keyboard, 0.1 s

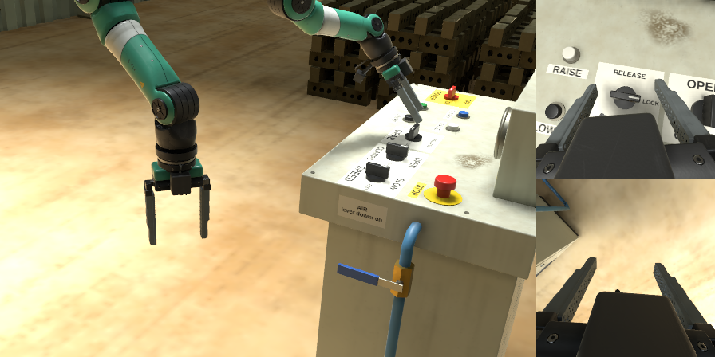R -135 581 965, 0 100 0, -95 0 -31, 80. L 397 515 1487, 59 80 -14, -24 0 -97, 80. Base. Camera 1541, 2 43 90, 100 -4 0

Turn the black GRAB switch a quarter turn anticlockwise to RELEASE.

R> d1 f9 s1 L> f8
